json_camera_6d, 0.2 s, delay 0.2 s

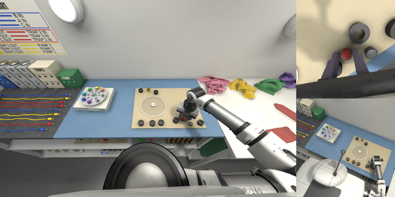R 226 129 642, 0 65 76, 87 38 -32, 31. Base. Head -2 50. Camera 600, 0 -64 -76
{"arm": {"position": [0.226, 0.129, 0.642], "rotation": [0.496, -0.661, 0.563, 0.868, 0.379, -0.321], "gripper": 0.031}, "base": [0.000, 0.000, 0.000], "head": [-0.033, 0.870]}

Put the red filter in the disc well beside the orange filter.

{"arm": {"position": [0.227, 0.129, 0.642], "rotation": [0.497, -0.661, 0.563, 0.868, 0.379, -0.321], "gripper": 0.018}, "base": [0.000, 0.000, 0.000], "head": [-0.032, 0.869]}
